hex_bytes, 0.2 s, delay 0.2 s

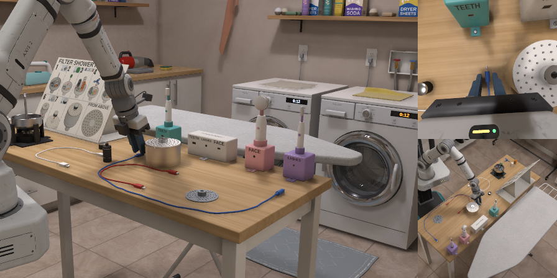R -213 409 1456, 21 94 27, 78 0 -62, 23. Base. Camera 434, 0 25 97, 100 -2 0

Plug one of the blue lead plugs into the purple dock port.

7EF80581B800800800CB3800800800
